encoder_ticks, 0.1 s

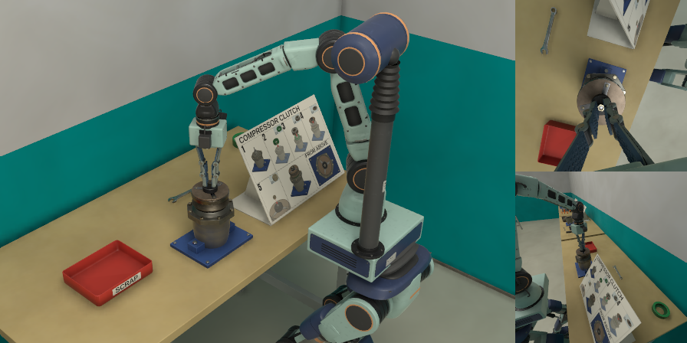R joints -35 12 1 103 0 64 95, 385 260 227, 0 0 -100, -85 -52 0, 12. Torso joints 309. Base. Camera -790 1428 1259, 55 -65 -52, -76 -65 1
1648,2189,2062,3224,2044,2782,3131,12,309,0,0,2048

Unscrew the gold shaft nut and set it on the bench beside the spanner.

1682,2188,2100,3225,2040,2783,2834,7,309,0,0,2048
